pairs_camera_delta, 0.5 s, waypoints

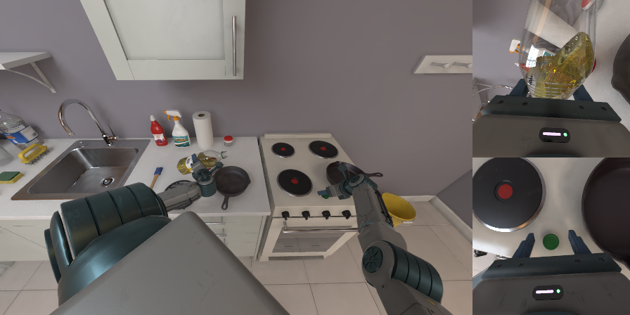R 459 170 839, -16 30 94, 95 -20 22, 69. L -189 23 836, -35 -44 83, 44 70 56, 75. Head 44 42. Camera 726, 0 -74 -68

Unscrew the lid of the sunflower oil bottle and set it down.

R: position x=+21 y=-28 z=-44 rotation rx=+7.7 ry=-0.4 rz=+3.4 | L: position x=-10 y=+12 z=+11 rotation rx=+1.6 ry=-6.9 rz=+7.6 grip=-6
